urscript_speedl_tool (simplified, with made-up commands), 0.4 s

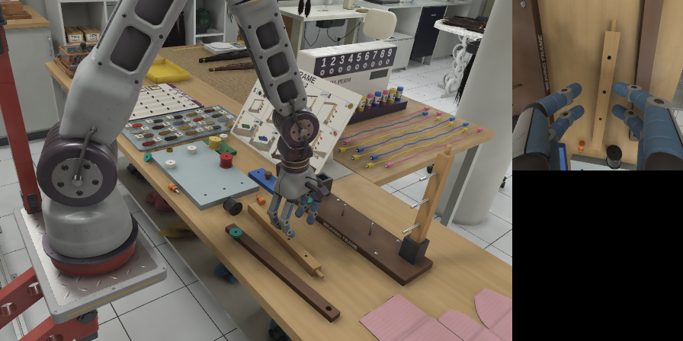R 135 571 753, 13 99 4, -75 13 -64, 42, tips 19 -29 146, 18 29 147, -18 29 146, -18 -29 147. Base. Camera 648, 4 51 86, 100 -8 0

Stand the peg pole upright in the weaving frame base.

speedl(in_tool([-0.074, 0.001, -0.006, -0.25, -0.19, 0.30]), a=5)
rq_move(169)
set_thumb([0.000, 0.000, 0.000])
set_index([0.000, 0.000, 0.000])
set_middle([0.000, 0.000, 0.000])
set_ring([0.000, 0.000, 0.000])
set_base([0.000, 0.000, 0.000])
